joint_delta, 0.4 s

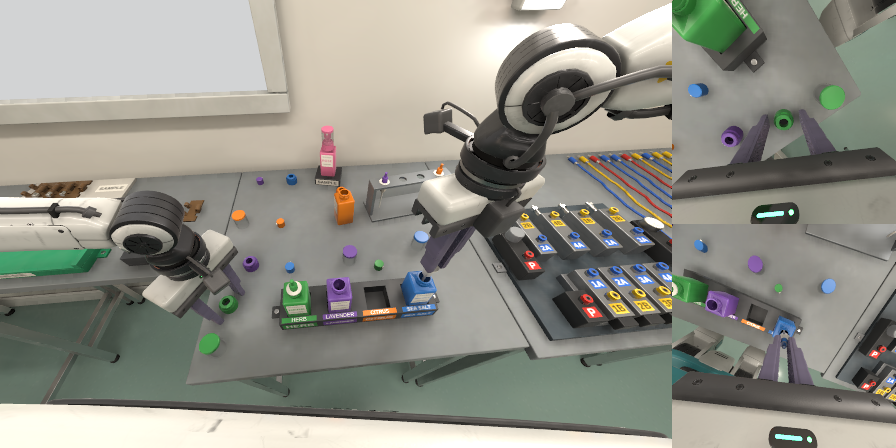R joints 136 36 -125 124 -60 68 48, 346 -149 162, -1 0 -100, 38 -92 0, 13. L joints 97 61 -114 134 80 -75 141, 315 235 15, 0 0 -100, -93 38 1, 54. Torso joints 370. Base. Camera 147 3 485, 64 3 -77, 4 -100 0

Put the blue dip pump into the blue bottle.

R465488471517445452528496 L500501500501500500500500 B500500500
